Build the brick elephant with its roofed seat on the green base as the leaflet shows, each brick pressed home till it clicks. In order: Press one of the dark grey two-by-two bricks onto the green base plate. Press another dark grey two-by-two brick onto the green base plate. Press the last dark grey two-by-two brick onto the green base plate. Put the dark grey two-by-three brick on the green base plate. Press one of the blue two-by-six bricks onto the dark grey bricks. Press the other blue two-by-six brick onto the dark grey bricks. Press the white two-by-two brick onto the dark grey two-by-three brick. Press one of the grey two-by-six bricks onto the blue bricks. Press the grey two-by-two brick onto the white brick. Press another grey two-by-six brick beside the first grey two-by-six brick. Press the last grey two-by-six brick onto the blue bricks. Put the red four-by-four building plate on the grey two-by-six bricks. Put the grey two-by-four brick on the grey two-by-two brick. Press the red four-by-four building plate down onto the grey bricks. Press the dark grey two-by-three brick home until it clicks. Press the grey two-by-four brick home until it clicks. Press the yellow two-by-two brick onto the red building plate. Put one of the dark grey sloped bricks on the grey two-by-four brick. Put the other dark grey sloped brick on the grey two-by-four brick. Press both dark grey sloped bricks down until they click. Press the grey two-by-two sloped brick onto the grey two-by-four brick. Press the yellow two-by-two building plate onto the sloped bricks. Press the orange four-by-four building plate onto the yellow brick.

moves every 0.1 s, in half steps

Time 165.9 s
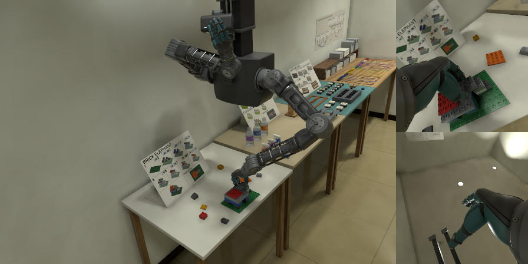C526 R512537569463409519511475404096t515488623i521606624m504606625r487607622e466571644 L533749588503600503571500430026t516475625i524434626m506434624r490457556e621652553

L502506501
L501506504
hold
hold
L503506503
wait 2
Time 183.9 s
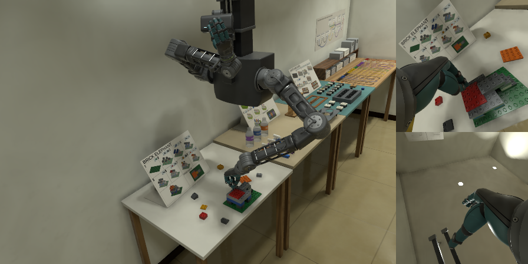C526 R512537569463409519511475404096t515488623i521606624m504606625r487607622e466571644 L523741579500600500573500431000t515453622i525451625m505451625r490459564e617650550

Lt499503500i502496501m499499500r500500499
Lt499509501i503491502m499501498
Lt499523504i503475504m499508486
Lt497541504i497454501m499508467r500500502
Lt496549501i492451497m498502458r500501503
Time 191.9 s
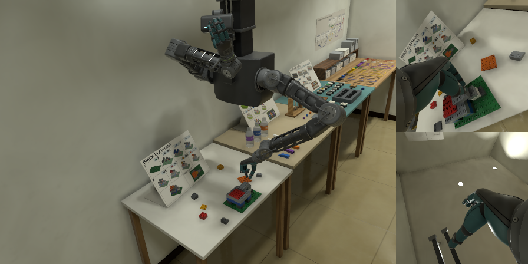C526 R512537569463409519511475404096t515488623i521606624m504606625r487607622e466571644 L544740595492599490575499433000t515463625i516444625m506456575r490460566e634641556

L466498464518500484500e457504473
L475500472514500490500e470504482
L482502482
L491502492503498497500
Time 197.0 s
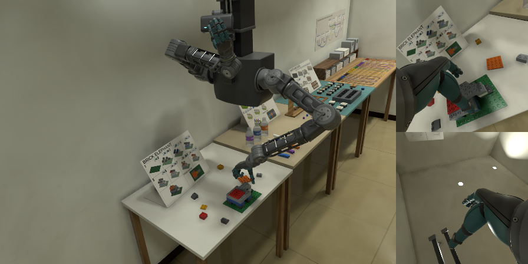C526 R512537569463409519511475404096t515488623i521606624m504606625r487607622e466572644 L538739589500600500575500434094t515510624i522400626m506401626r490460566e628642552

hold
hold
hold
hold
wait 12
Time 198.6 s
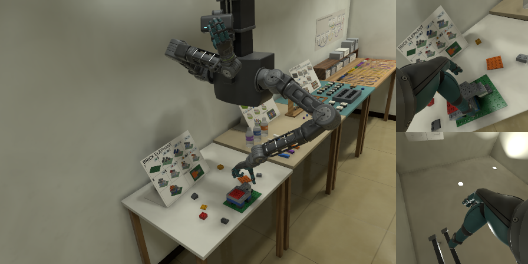C526 R512537569463409519511475404096t515488623i521606624m504606625r487607622e466572644 L538739589500600500575500434096t515512623i524396625m506394625r490460566e628642552

L493490519500502500500t500492502i500504501m500505501
L484482543t500482502i500512501m500513501
L472490573500502500500i500511500m500512500
L466508589500504500500t500488500m500511500
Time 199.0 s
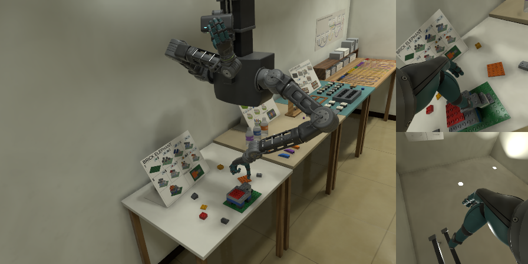C526 R512537569463409519511475404096t515488623i521606624m504606625r487607622e466572644 L535737599500600499574499433074t515496625i524408626m506406626r490460566e625645552

L463520601t500490500i500507499m500511500e447564503
L462524601500504500500t500495500i500511500m500512500
L461526599501504502500t500495500m500506500
L461526599501504502500t500497500i500505500m500505500
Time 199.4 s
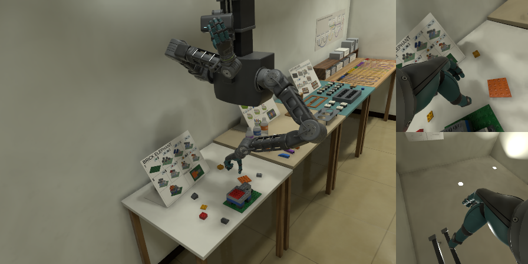C526 R512537569463409519511475404096t515488623i521606624m504606625r487607622e466571644 L527742619500600500572500431056t515489625i524418626m506417626r490460566e614659554

L463524601500504500500t500498500i500500499
L463524601500504500500t500490499i500504500m500506499r500500498
L463524599500506500500t500498499i500502500m500502499r500500499
L463524599t500491499i500506500m500505499r500500498
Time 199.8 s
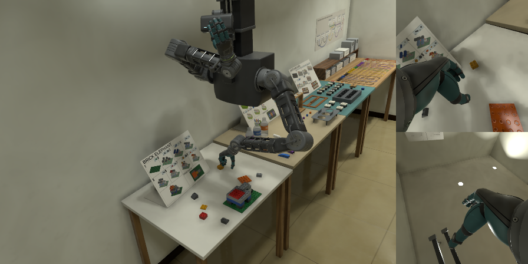C526 R512537569463409519511475404096t515488623i521606624m504606625r487607622e466571644 L519747638500600499570499428047t515483624i524421625m506422625r490460565e603674562

L463524599500504500500t500504500i500499500m500498500r500500501
L463524599502504501500
L467526591501504502500
L470526580500504500500
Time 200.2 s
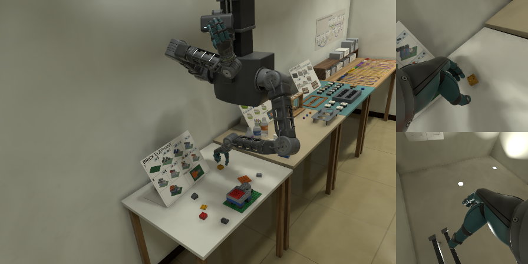C526 R512537569463409519511475404096t515488623i521606624m504606625r487607622e466571644 L512752657500600500568500427051t515486624i524420625m506420625r490460566e592686575

L477528563
L482528545
L492522523
hold
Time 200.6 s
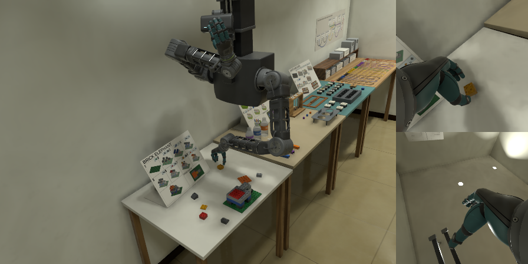C526 R512537569463409519511475404096t515488623i521606624m504606625r487607622e466571644 L508757666500600500567500426051t515486624i524420625m506420625r490460566e586691583

L500500500501502502500
hold
L500500500
hold
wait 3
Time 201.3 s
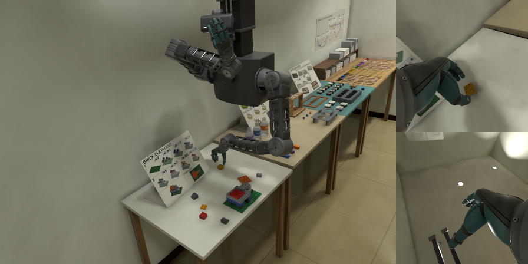C526 R512537569463409519511475404096t515488623i521606624m504606625r487607622e466571644 L508757666500600500566500425051t515486624i524420625m506420625r490460566e586691583

L501520502t500495500i500505500m500504500e494502502
L503540503499498498500e493504506
L502544501t500495500i500505500m500504500e495506510
L502534501t500496500i500505500m500504500
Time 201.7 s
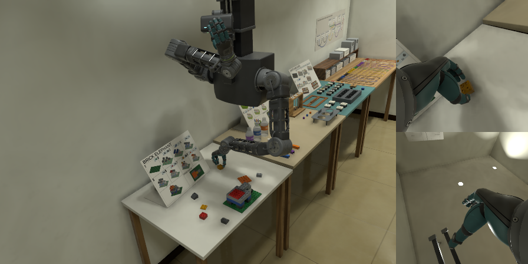C526 R512537569463409519511475404096t515488623i521606624m504606625r487607622e466572644 L509763666500600500567499426043t515482624i524425625m506424625r490460566e585692584

L500520500t500496500i500505500m500504500
L500508500i500505500m500504500
L500502500t500497500i500505500m500504500
Lt500497500i500505500m500504500
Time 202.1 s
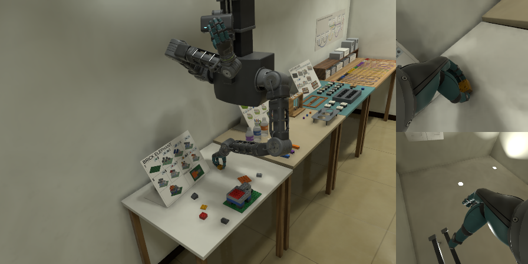C526 R512537569463409519511475404096t515488623i521606624m504606625r487607622e466572644 L509765666500600500567500426033t516478624i524431625m506428625r490460566e585692585

Lt499496500i500505500m500504500
Li500503500m500504500
Lt500501500i500499500m500504500
L499496498t501496499i500503499m500501500
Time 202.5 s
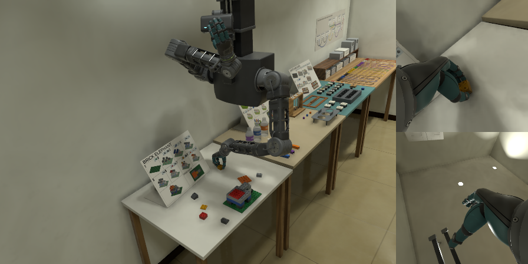C526 R512537569463409519511475404096t515488623i521606624m504606625r487607622e466572644 L509765666500600500567500426030t515477625i524433626m506432625r490460566e585692585

L500478494t501488497i499506498m500503498r500500498
L502458485t501481495i499509497m500506497r500500497
L508450456t501481495i499510497m500508497
L512454423500498500500r500500497
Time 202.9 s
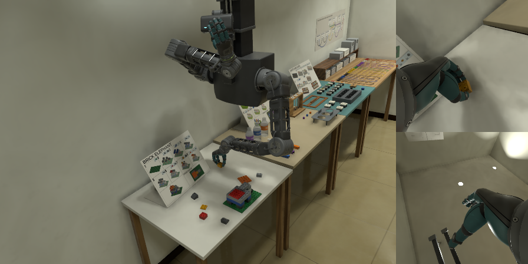C526 R512537569463409519511475404096t515488623i521606624m504606625r487607622e466572644 L509759663500600500567500426027t515475624i524434625m506432625r490460563e587690581

L517462397500496500500r500500497
L520466387500496500500
L522470385500496500500r500500497
L521472383500496500500
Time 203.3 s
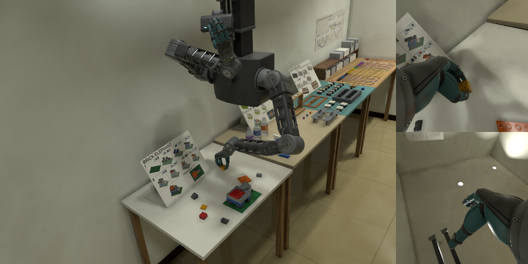C526 R512537569463409519511475404096t515488623i521606624m504606625r487607622e466572644 L514751641500600500569500428027t515475624i524434625m506433625r490460560e596679566

L521474381500496500500t502482496r500499497
L521476383499496498500
L521474383499496498500
L521474383500496500500r500499499
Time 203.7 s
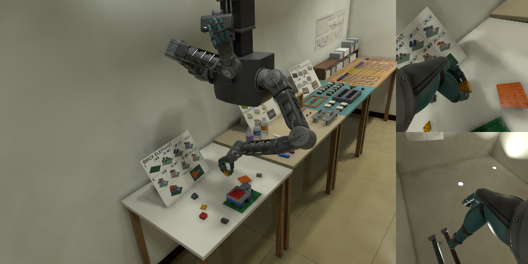C526 R512537569463409519511475404096t515488623i521606624m504606625r487607622e466572644 L518746617500600500571499430027t515475624i524434625m506432625r490459557e605665555

L521474383500496500500
L521476383500496500500
L520476385500496500500r500499499
L520480387500496500500
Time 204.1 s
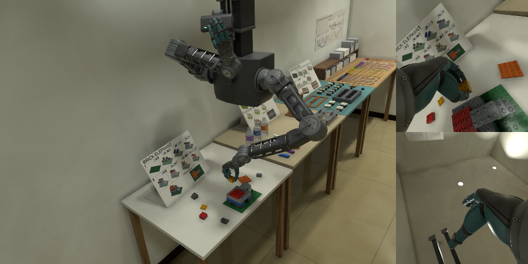C526 R512537569463409519511475404096t515488623i521606624m504606625r487607622e466571644 L523741594500600500573500431027t515475624i524434625m506432625r490458556e614651549

L520490398
L516502416499498498500
L511520445
L506532471500498500500
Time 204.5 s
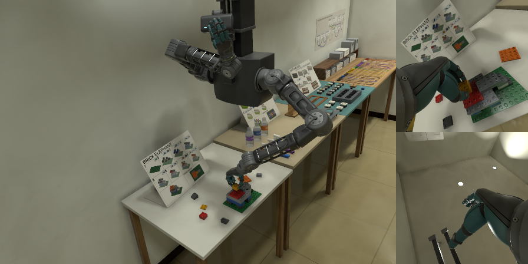C526 R512537569463409519511475404096t515488623i521606624m504606625r487607622e466572644 L526741577500600500574500433027t515475624i524434625m506432625r490457556e618646549

L502526493
hold
hold
hold
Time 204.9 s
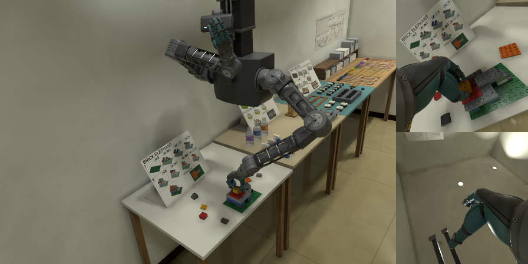C526 R512537569463409519511475404096t515488623i521606624m504606625r487607622e466572644 L526744576500600500574500433027t515475624i524434625m506432625r490457556e617647549

Lt503482495
hold
hold
hold
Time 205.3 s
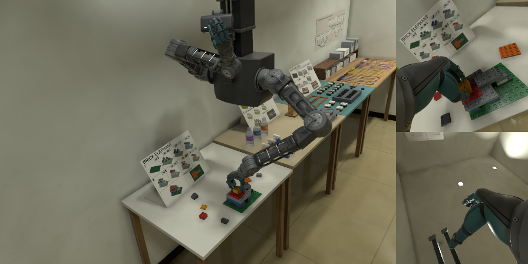C526 R512537569463409519511475404096t515488623i521606624m504606625r487607622e466572644 L526744576500600500574500433027t516475624i524434625m506433625r490457556e617647549

L499510502502492499500e495498497
L497518505502486501500
L500516506
L502510506
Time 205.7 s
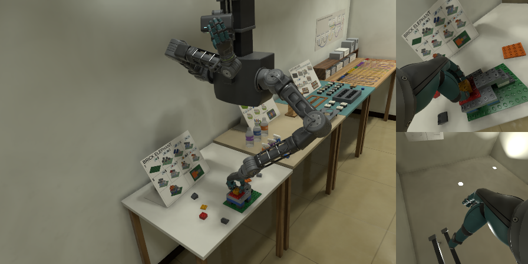C526 R512537569463409519511475404096t515488623i521606624m504606625r487607622e466571644 L526747577500600501578501438027t516475624i524434625m506433625r490457556e617648549

L499504502
L496502499
L495502497
L496502495
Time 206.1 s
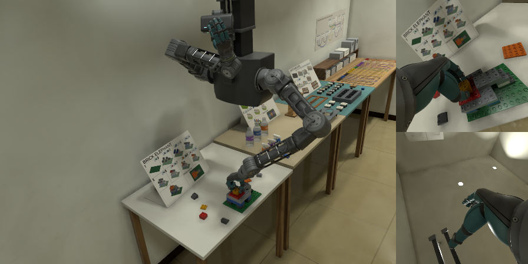C526 R512537569463409519511475404096t515488623i521606624m504606625r487607622e466571644 L526747577500600501578501438027t517475624i524434625m506433625r490457556e616648549

L500502494
L505502496
L506502500
L506504505
